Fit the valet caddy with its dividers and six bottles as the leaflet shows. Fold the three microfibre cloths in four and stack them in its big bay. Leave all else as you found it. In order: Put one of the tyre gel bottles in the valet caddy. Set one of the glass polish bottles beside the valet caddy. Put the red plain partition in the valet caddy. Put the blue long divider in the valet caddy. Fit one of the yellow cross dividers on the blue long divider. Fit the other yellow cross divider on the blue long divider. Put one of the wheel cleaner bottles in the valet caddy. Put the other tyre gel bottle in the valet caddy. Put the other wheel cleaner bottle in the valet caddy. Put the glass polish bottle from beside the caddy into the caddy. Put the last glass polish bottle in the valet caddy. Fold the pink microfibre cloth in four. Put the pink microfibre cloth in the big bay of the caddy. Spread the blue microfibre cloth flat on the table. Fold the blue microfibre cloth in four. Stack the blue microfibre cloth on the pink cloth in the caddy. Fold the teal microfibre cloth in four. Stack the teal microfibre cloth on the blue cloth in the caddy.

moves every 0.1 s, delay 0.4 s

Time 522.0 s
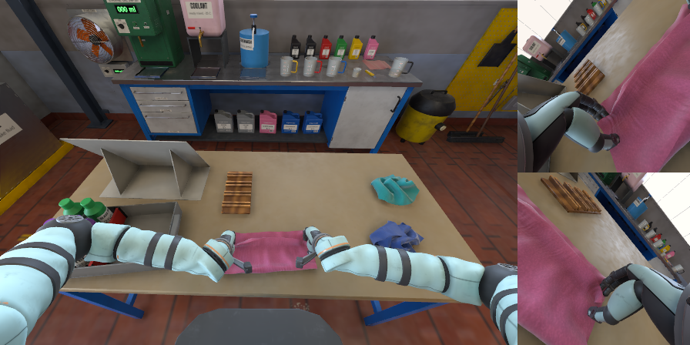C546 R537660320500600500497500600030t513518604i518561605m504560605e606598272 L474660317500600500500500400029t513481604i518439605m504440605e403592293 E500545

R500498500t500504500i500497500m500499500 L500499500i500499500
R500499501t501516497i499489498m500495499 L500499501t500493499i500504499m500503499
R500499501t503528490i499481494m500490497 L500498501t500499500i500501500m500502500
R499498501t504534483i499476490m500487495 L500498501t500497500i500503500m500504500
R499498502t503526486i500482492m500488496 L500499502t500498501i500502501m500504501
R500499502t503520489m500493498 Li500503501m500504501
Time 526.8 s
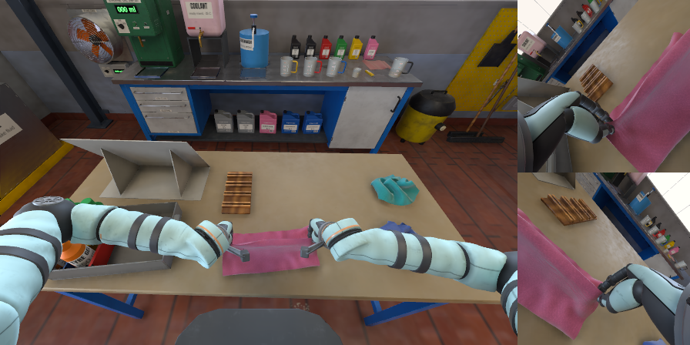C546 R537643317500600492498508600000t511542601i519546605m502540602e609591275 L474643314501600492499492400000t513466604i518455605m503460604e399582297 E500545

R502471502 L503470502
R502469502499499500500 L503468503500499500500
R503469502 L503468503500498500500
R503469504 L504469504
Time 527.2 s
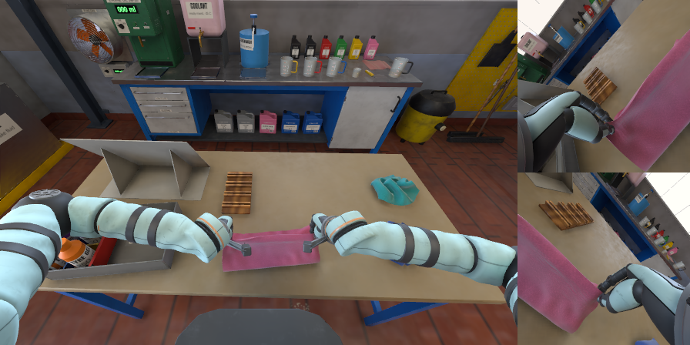C546 R538634317500600492498508600000t511542601i519546605m502540602e611587277 L474634315500600491500491400000t513466604i518455605m503460604e400577299 E500545

R504469506501500499500 L505469506501499501500
R505470507 L505470508
R506471509502500500500 L506471510501500500500
R506471510 L506471512502501500500
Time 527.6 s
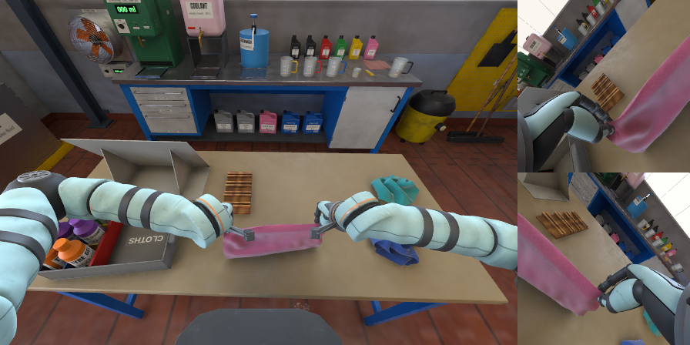C546 R539622318500600491498509600000t511542601i519546605m502540602e612581280 L476622317501600491502491400000t513466604i518455605m503460604e401571302 E500545

R506472511502501500500 L507472513503501500500
R506473512503501500500 L507473513503500500500
R507473513503500500500 L507473513502500500500
R508473514503501500500 L507473514502501500500
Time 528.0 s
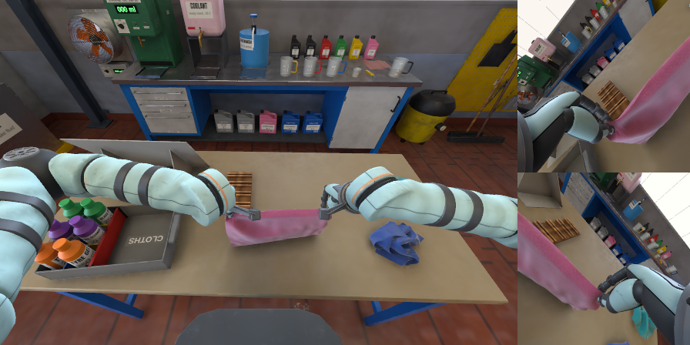C546 R541609322500600493497507600000t511542601i519546605m502540602e614571283 L478609321500600493503493400000t513466604i518455605m503460604e404561306 E500545

R508475515 L508476517503501500500
R508478518502500500500 L509479519
R509482522502500500500 L509483522502500500500
R511487524 L510487525
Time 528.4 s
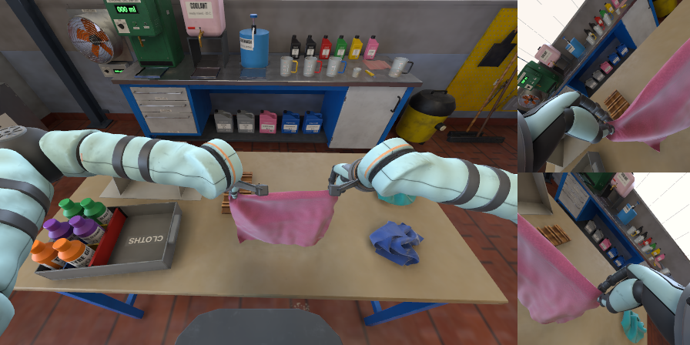C546 R545598329500600497498503600000t511542601i519546605m502540602e616563283 L482597328500600496502496400000t513466604i518455605m503460604e407552308 E500545

R511491525501501500500 L511491526
R511494526 L511495527
R511495526 L510496527
R511496526 L510496527501501499500
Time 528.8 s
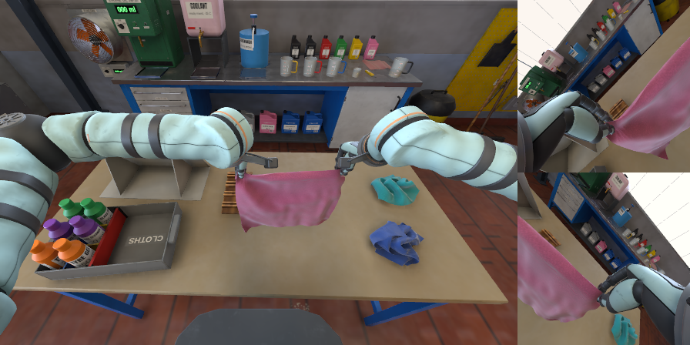C546 R549589338500600499499501600000t511542601i519545605m502540602e616558284 L486589337499600499501499400000t513466604i518455605m503460604e411548310 E500545

R511496526 L510497527
R510496526501501499500 L510497527
R510496526 L511496527
R511496526 L510497526501501500500
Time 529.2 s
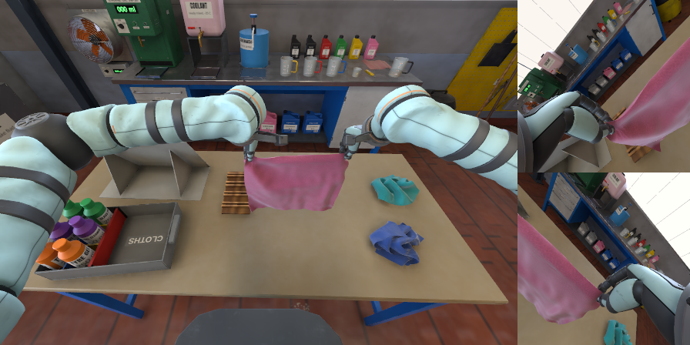C546 R555587352499600499500501600000t511542601i519545605m502540602e614559285 L492587352499600499501499400000t513466604i518455605m503460604e419549312 E500545

R510496523 L509497524
R508496520 L508497521
R506496515 L506497515
R503496510 L503497510
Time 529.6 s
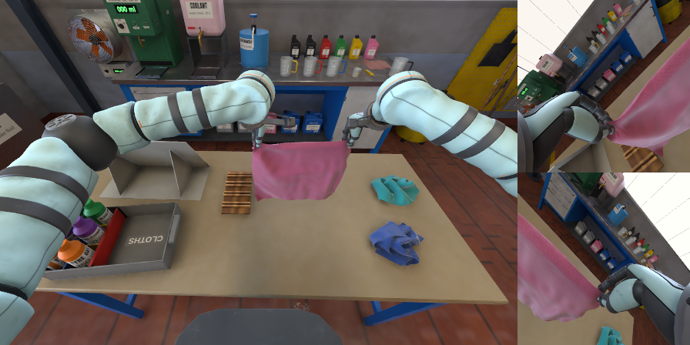C546 R559586362500600499500501600000t511542601i519545605m502540602e612560288 L496586363500600499500499400000t513466604i518455605m503460604e425550313 E500545

R501497504 L501498505
hold
hold
hold
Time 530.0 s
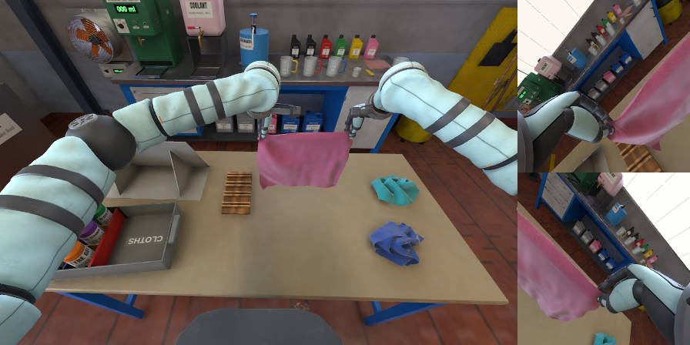C546 R563585372500600500500500600000t511542601i519545605m502540602e608560292 L500585372499600499500499400000t513466604i518455605m503460604e433551314 E500545

hold
hold
hold
hold
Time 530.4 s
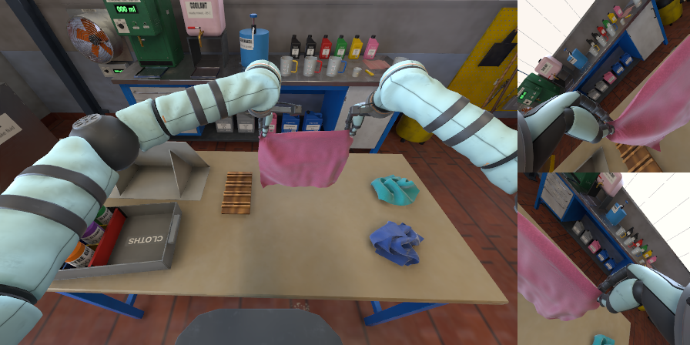C546 R563585372500600500500500600000t511542601i519545605m502540602e608560292 L500585373500600500500500400000t513466604i518455605m503460604e434551314 E500545

hold
hold
hold
L498497498
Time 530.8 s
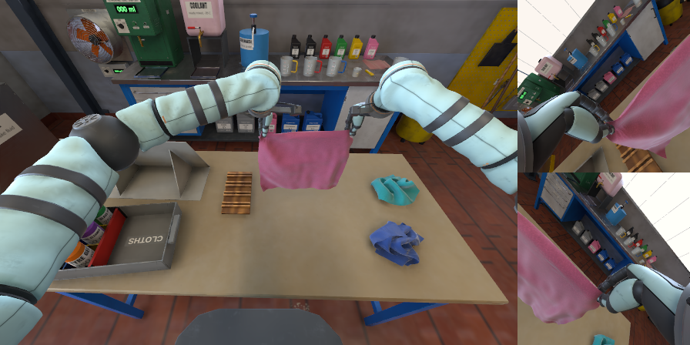C546 R563585372500600500500500600000t511542601i519545605m502540602e608560292 L500585373500600500500500400000t513466604i518455605m503460604e434551314 E500545

hold
L498498499
hold
hold
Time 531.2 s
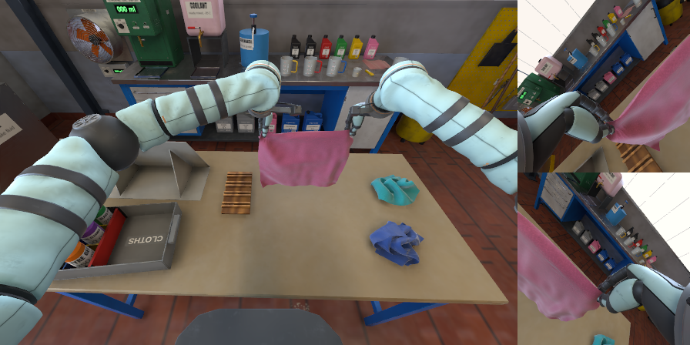C546 R563585372500600500500500600000t511542601i519545605m502540602e608560292 L500585372500600500500500400000t513466604i518455605m503460604e434551314 E500545

hold
hold
hold
hold
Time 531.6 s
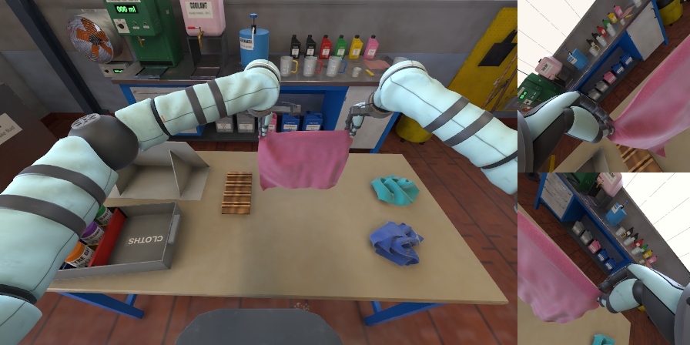C546 R563585372500600500500500600000t511542601i519546605m502540602e608560292 L500585373500600500500500400000t513466604i518455605m503460604e433551314 E500545

hold
hold
hold
hold
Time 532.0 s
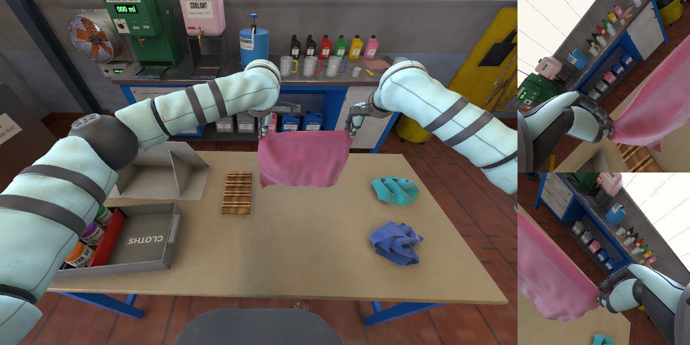C546 R563585372500600500500500600000t511542601i519546605m502540602e608560292 L500585373500600500500500400000t513466604i518455605m503460604e433551314 E500545

hold
hold
R499503502 L499503502
R499508506 L499509506
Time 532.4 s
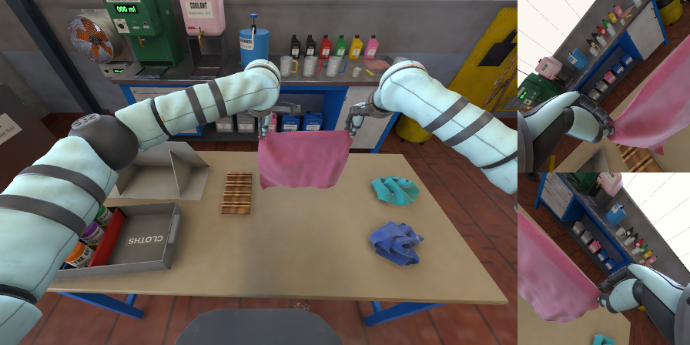C546 R563585372500600500500500600000t511542601i519546605m502540602e608560292 L500585373500600500500500400000t513466604i518455605m503460604e433551314 E500545

R498513510 L499514509
R498516512 L499516511
R499518513 L499518512
R498519511 L498519510
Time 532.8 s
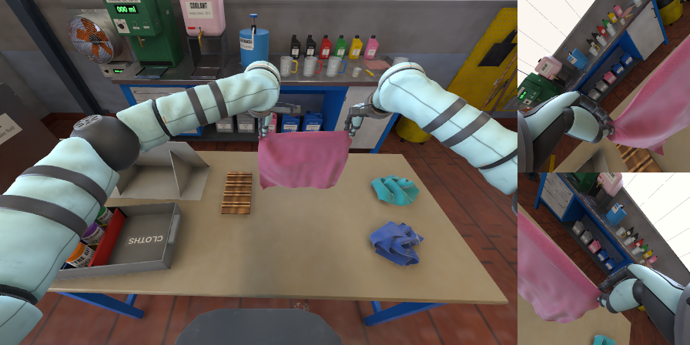C546 R563587373500600500500500600000t511542601i519546605m502540602e608561292 L500587374500600500500500400000t513466604i518455605m503460604e434551315 E500545

R498519502 L499519501
R499518492 L499519492
R499515484 L499516484
R499512479 L498512479
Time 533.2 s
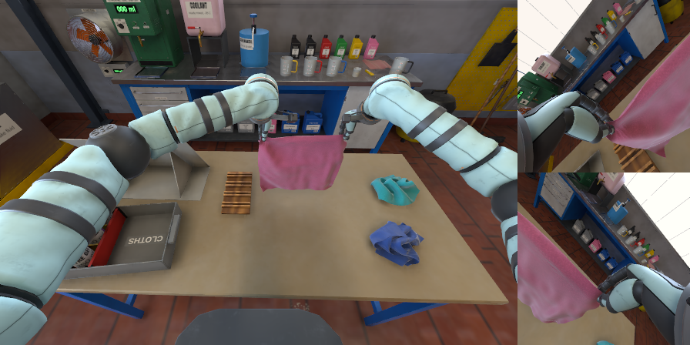C546 R563596379500600500500500600000t511542601i519545605m502540602e603566295 L500596379500600499500499400000t513466604i518455605m503460604e437556314 E500545

R498511477500501500500 L498512477
R498511477 L499512477
R499512478e508510487 L499512478
R499512478 L499512478
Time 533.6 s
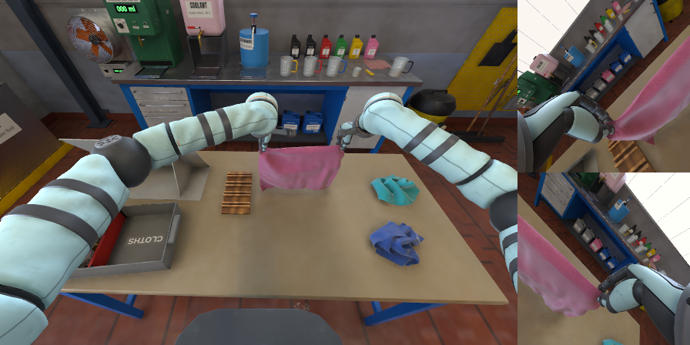C546 R563603375500600500500500600000t511542601i519545605m502540602e605569292 L500603375500600500500500400000t513466604i518455605m503460604e436560313 E500545

R499512478500500500500 L499512478
R498513478501500500500 L498513478501500500500
R499513478 L498513478
R499513479502500500500 L499513478501500499500
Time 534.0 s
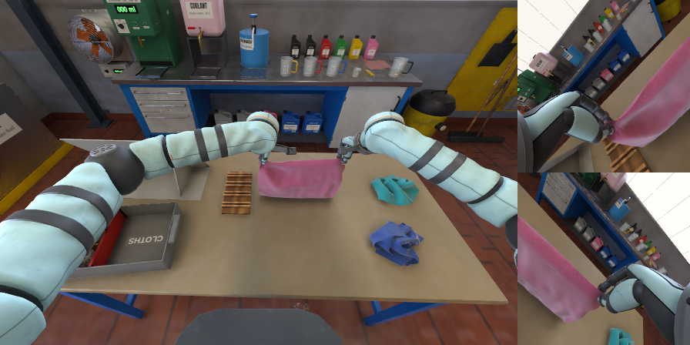C546 R563609366500600500501500600000t511542601i519545605m502540602e610573286 L500609366500600500500500400000t513466604i518455605m503460604e431565313 E500545

R498514479 L499514479502500500500
R499514479502500500500 L499515479502500500500
R499514480 L499515479501500500500
R499514479502500500500 L499514479501500500500
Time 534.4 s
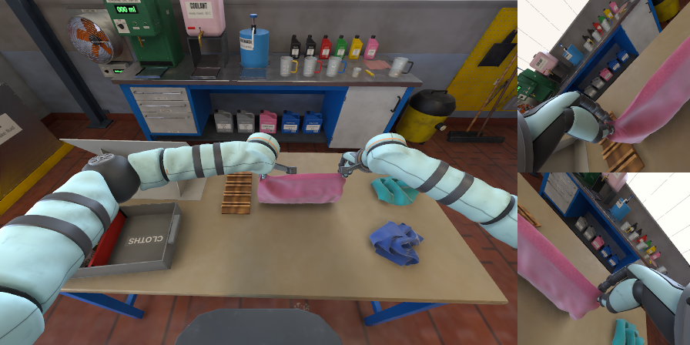C546 R563616356500600502501498600000t511542601i519545605m502540602e614576279 L500616357500600502500502400000t513466604i518455605m503460604e428569311 E500545

R499514479 L499514479502500500500
R498514479501500500500 L499514479502500500500
R498514479502500500500 L499514479502500500500
R499514479502500500500 L499514479502500500500
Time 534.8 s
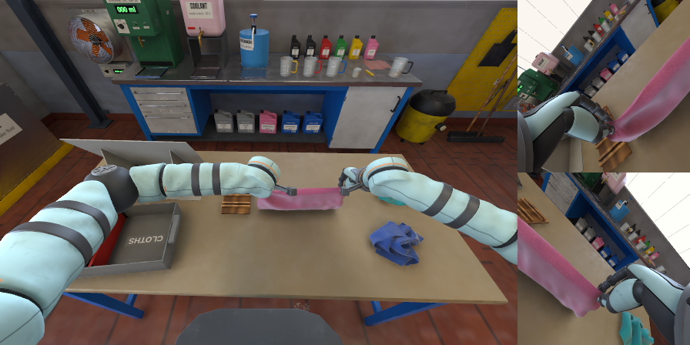C546 R563624347500600506501494600000t511542601i519545605m502540602e618580270 L500624347500600505500505400000t513466604i518455605m503460604e425576309 E500545

R499515479502500500500 L499514479502500500500
R499515479502500500500 L498515479502500500500
R499515480503500500500 L499516479503500500500
R499516481504500500500 L499516481504500500500e502513494
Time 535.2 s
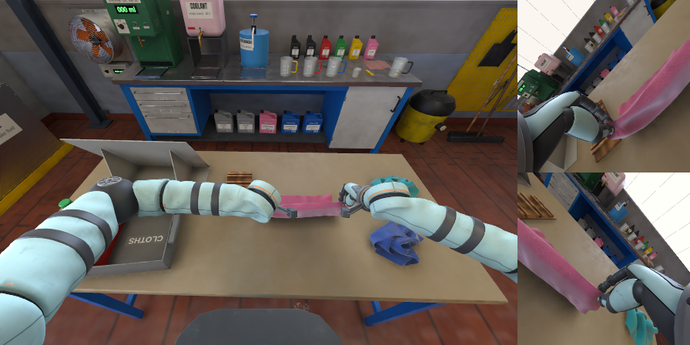C546 R563630339500600508501492600000t511542601i519545605m502540602e620582265 L500630339500600508500508400000t513466604i518455605m503460604e425580307 E500545

R498517481504500500500 L499517481504500500500e502512494
R498517481504500500500 L499517481504500500500
R499517481504500499500 L499517482504500500500
R499517481504500499500 L499518481504500500500
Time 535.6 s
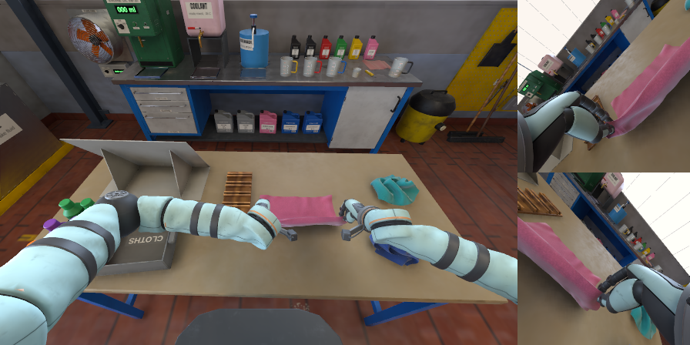C546 R563638329500599513501487599000t511542601i519545605m502540602e621587255 L500638329500599513500513401000t513466604i518455605m503460604e425588304 E500545

R499517481504500500500 L499517481504500500500
R499517481505500500500e498507481 L499516481504500500500
R499516480505500500500 L499516480505500500500
R499514480505500500500 L499515480505500500500e504514489
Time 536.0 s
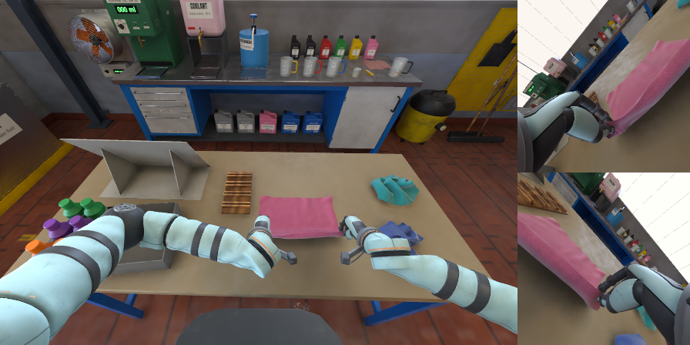C546 R562646323500598518501482598000t511542601i519545605m502540602e621591248 L500646323500598518500518402000t513466604i518455605m503460604e426593301 E500545

R499512481504500500500 L499513481504500500500
R499510483503500500500 L499510483503500500500e501516485
R499507486503501500500 L498507486503500500500e498515484
R498505490 L498505490e498511487
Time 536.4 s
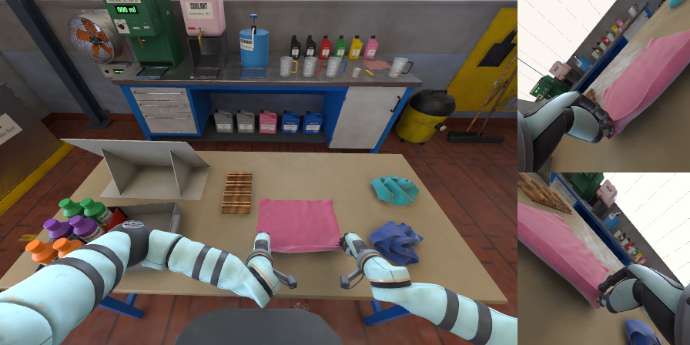C546 R562653314500597525501475597000t511542601i519545605m502540602e620595239 L500653315500597525500525403000t513466604i518455605m503460604e427601295 E500545

R498502495501500500500 L499502494
R499500498
hold
hold
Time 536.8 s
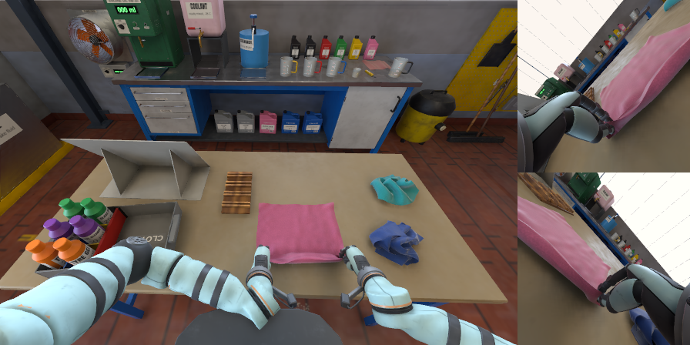C546 R562658308500595530501470595000t511542601i519545605m502540602e618597231 L500658308500595530500530405000t513466604i518455605m503460604e428609288 E500545

L499499500501500500500
hold
hold
L499498499
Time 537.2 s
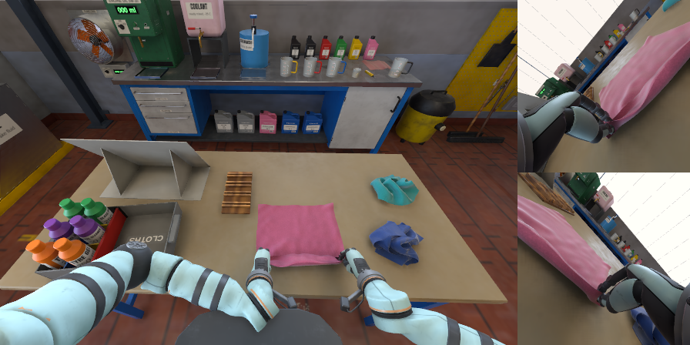C546 R562659307500595530501470595000t511542601i519545605m502540602e618597230 L500659307500595530500530405000t513466604i518455605m503460604e428609287 E500545

hold
R500498500
hold
hold
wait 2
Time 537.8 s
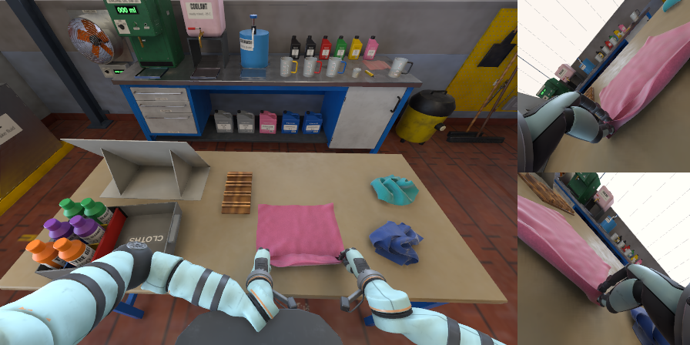C546 R562659308500595530501470595000t511542601i519545605m502540602e618597230 L500659308500595531500531405000t513466604i518455605m503460604e428609287 E500545

R499499499t506524485i497477488m502494497 L499499499t504469482i498521488m501510494
R499499498t504511495i498487494m502499500 L499499498t502481491i499513494m501503497
R499499496501500499500t502492502i499501499m501508502 L499499497t500501499i500498499m500491500
R500498496t502490503i498502500m500507502 L499499496500500499500t499503501i499497501m499493501
R500498496t502482503i497508500m500511502 L499499496t498510501i497491501m500488501
R499499495500499500500t502485504i497503500m500505502 L499499496t499507502i498494501m500494501
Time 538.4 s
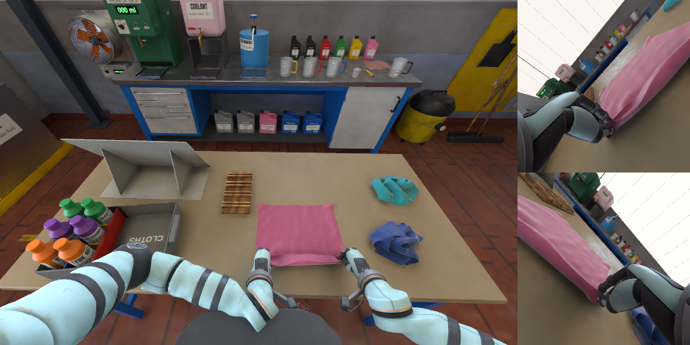C546 R562659308500595530501470595000t511542601i519545605m503540603e618597230 L500659307500595531500531405000t513466604i518455605m504460605e428609287 E500545

R499499495t501484501i498508499m500509501 L499499496499500500500t499509501i499492500m500492500
R499498496499500500500t500496500i499504499m500505500 L499499496t500502500i500499500m500499500
R499498497t500495500i499509499m500511500 L499499496t500506500i500495500m500495500
R499498497t500501499i500505499m500507500 L499498497t500501500i500499500m500499500
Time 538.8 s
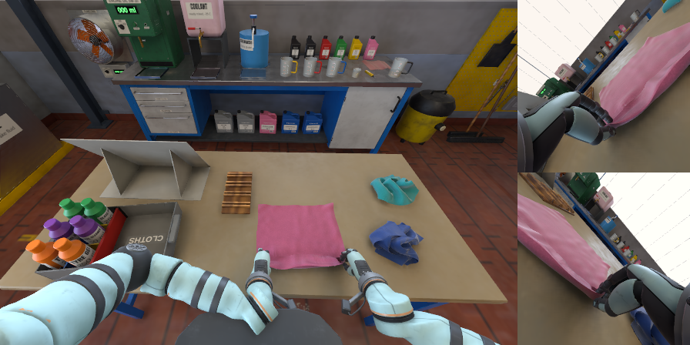C546 R563659306501595531501469595007t513530604i518551606m503549605e618597229 L500659306500595531500531405009t513471604i518450606m503449605e428610287 E500545

R499498497499500500500t500496500i500509499m500511500 L499498498499500500500t500506500i500494500m500494500
R499499497m501508500 L499499498
Ri501504500
hold
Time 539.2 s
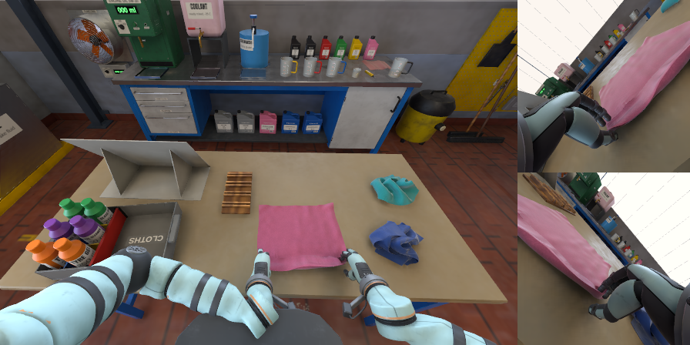C546 R563659305500595530500470595024t513521605i516559605m503557605e618597228 L500659305500595530500530405020t512477605i518445606m503444605e428611286 E500545

Ri501498501m500501501
Ri500497501m500499501
Ri500496501m500498501
Ri500496501m500496500
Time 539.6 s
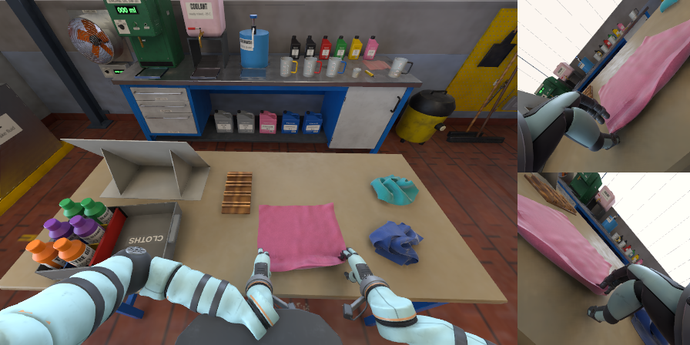C546 R563659304500596529500471596035t513518605i518566604m504566605e618596228 L500659304500596529500529404029t512482605i518440606m503440605e428611285 E500545

Ri500496500m500496500
hold
hold
hold
hold
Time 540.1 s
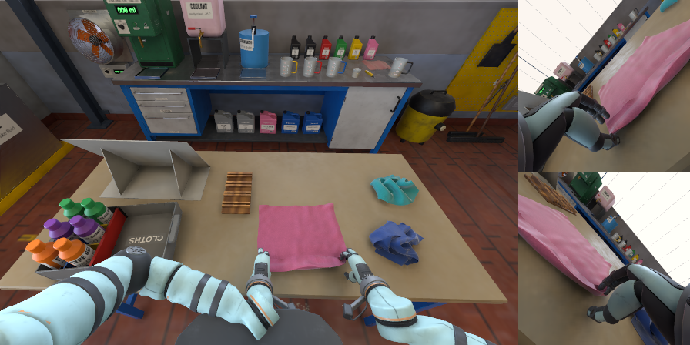C546 R563659304500596529500471596032t513518605i518562606m504563606e618596228 L500659304500596529500529404030t512482605i518440606m503440605e428611285 E500545

L499499500
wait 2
R499498497499500500500 L499498497499500500500
R499497494497500500500 L499497494497500500500
R499497492495500500500 L499497491496500500500
R499496491494500500500t500501500m500499500 L498497491495501500500t500499500i500501500m500501500
R499492494493500500500i500499500 L498493494493500500500e497499502
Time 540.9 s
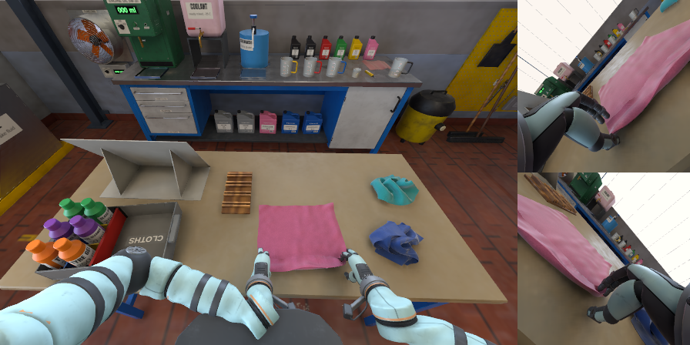C546 R563659304500596529500471596030t513518605i518560605m504561606e618596228 L500659304500596529500529404030t512482605i518440606m503439605e428611285 E500545

R499489498493500500500t500502500i500498500m500498500 L499489497493500500500t500498500i500502500m500502500
R499487502493500500500t500506499i500496499m500497499 L499488500493500500500
R499487503493500500500t500502500i500498500m500498500 L499487503494500500500i500502500
R499488505495500500500t500505499i500497500m500498500 L499488506495500500500t500499500m500501500
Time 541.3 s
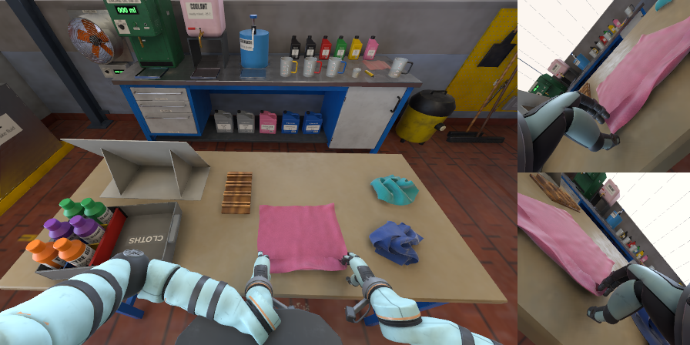C546 R563657300500598520500480598029t513518605i518560605m504560606e620593229 L500657301500598520499520402028t512481605i518440606m503440605e426612285 E500545

R499489507496500499500t499500500i500500501 L499490508496500500500t500499500m500501500
R499490509497500500500 L500491508497500500500m500501500
R499491510497500500500t500499500i500499500 L500491509497500500500t500498500i500501500m500501500e499492509
R500492510i500499500 L499492510497500500500
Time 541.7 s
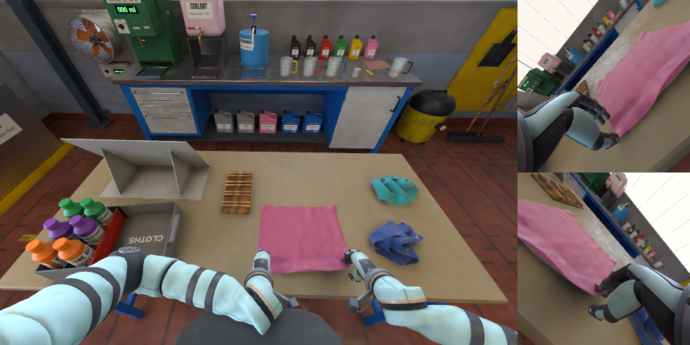C546 R563653301500599511500489599024t513522604i518558605m504558605e622591232 L500653301500599512499512401026t512480605i518442606m503441605e425611285 E500545

R499492510498500500500i500498499e502495514 L499492510498500500500i500502500
R499492509497500500500i500499500 L499491510498500499500i500501500m500501500
R499491509497500500500 L498492509497500500500
R499492509498500500500t500504499i500497499m500498499 L499493508498500500500m500501500
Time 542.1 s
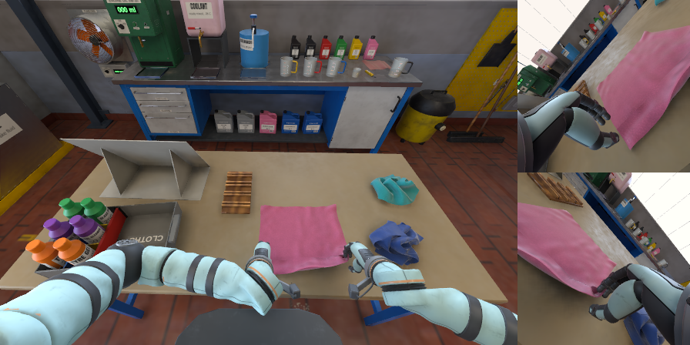C546 R563650305500600506500494600022t513522604i518557606m504557605e623589238 L500650305500600506499506400023t513479605i518443606m503443605e425608288 E500545

R499493507498500500500t500501500i500499500m500499500 L499494507499500500500t500499500m500501500
R499494505t500503500i500497500m500499500 L499494505499500500500
R499495503499500500500t500506499i499495499m500498500 L499495503499500500500
Rt500499501i500501500m499500500
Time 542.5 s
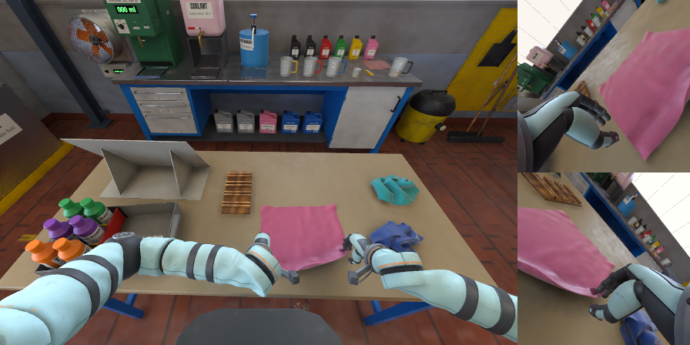C546 R563646310500600502500498600021t513523604i518555605m504556605e623587244 L500646310500600502499502400021t513478605i518444606m503444605e425605291 E500545

Ri500503500m500501500 L499499500
Rt500496501i500505501
Ri500502500m500501500
hold
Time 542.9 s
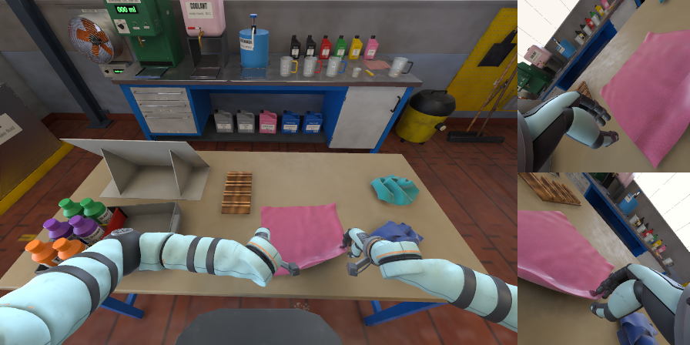C546 R563645311500600500500500600014t513527604i517552605m504554605e623587246 L500645312500600500499500400020t513477605i518444606m504444605e424604292 E500545

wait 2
R500500497499499500500t500498500i500501500m500502500 L500500499i500501500
R501501494499498500500t500497500i500502500 L502502500t500499500m500501500
R502502491499497500500t500496500i500504500m500504500 L503505500
R503502490498497499500t500498500i500502500m500502500 L503506500t500498500i500502500m500502500
R504503489497497499500t500494500i500506500m500506500 L503507500
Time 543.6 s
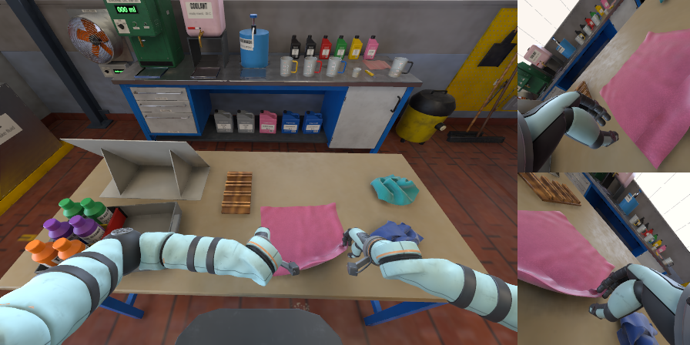C546 R563645311500600500500500600021t513523605i518556605m503556605e624586246 L500645312500600501499501400020t513477605i518444606m504444605e425604292 E500545

R504504488497496500500t500498500i500502500m500502500 L503507500t500498500i500502500m500502500e504498502
R503504488498496500500t500493500i500506500m500507500 L504507500499499499500
R504503489498496500500t500498500i500501500m500502500 L504507501i500502500
R504504489497496500500t500493500i500506500m500506500 L503507500t500499500i500501500m500501500
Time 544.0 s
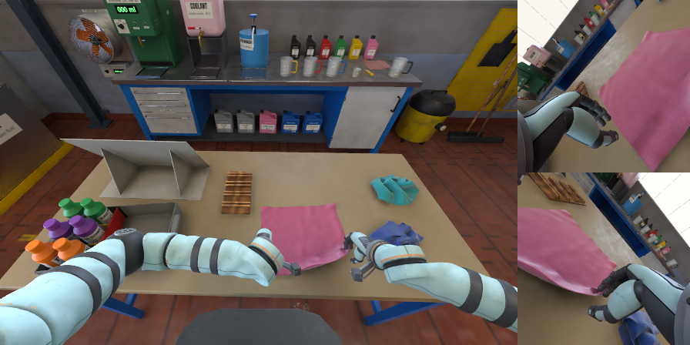C546 R564647308501600497496503600027t513520605i518559605m503559605e625583244 L501648312500600501499501400017t513476605i518446606m504446605e426604292 E500545

R504504489497496499500t500498500i500501500m500501500 L502507500
R504504489497495499500t500493500i500507500m500506500 L502508500
R505505489497495500500t500498500i500502500m500502500 L502508499
R505505490496495500500t500493500i500507500m500507500 L501508499
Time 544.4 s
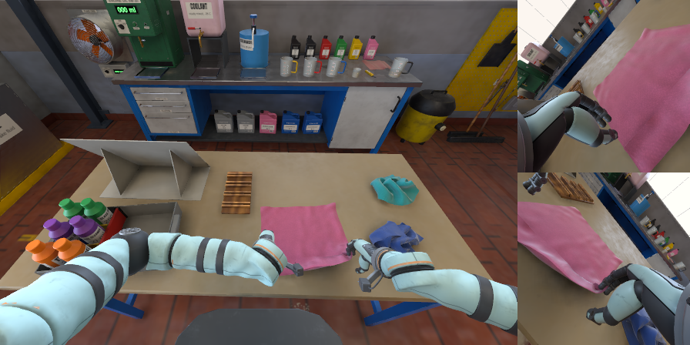C546 R566649303501600494490506599038t513515605i518564605m503565605e627580243 L503652313500600500500500400014t513474605i517447606m504447605e428604293 E500545

R505505491496495499500t500498500i500501500m500502500 L500508499
R505505492497496499500t500493500i500506500m500507500 L500507499
R504504493498497499500t500497500i500503500m500503500 L500506499
R503502494498497499500t500492500i500508500m500508500 L499505499
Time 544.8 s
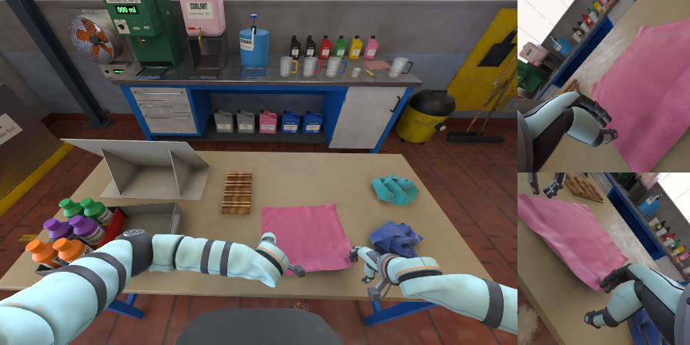C546 R569652299502599489483511598047t512509605i518569605m503569605e628577241 L505656313500600500500500400013t513474605i517448606m504448605e429605292 E500545

R502501495498498500500 L499503499
R500500497499499500500
hold
hold
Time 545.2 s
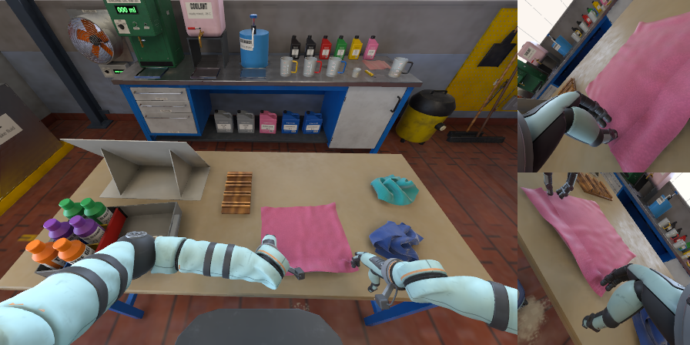C546 R571655295504599484477516596059t512504605i518575605m503575605e629573241 L505660313500600500500500400013t513474605i517448606m504448605e430606291 E500545

hold
hold
hold
hold
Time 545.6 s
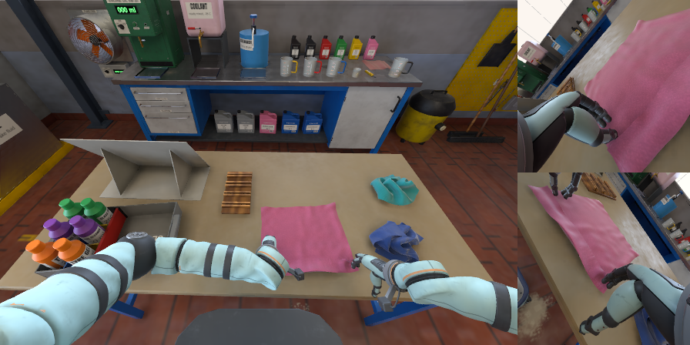C546 R572655294505598483475518595070t512498605i518580605m503580605e629573241 L505661313500600500500500400013t513474605i517448606m504448605e430606291 E500545

R499498502501501500500t501499500
R498496505502502500500t501508501i499494501m500497500
R497495507502503500500t500501500i500498500m500498500
R497494508503504501500t500505500i500493500m500493500
R497493510503504501500t500508499i500492499m500495500
R497493510503504500500i500495500m500493500
R497494510503504500500t500509500i500496500m500490500
R496494511504504501500t500509500i500495500m500493500
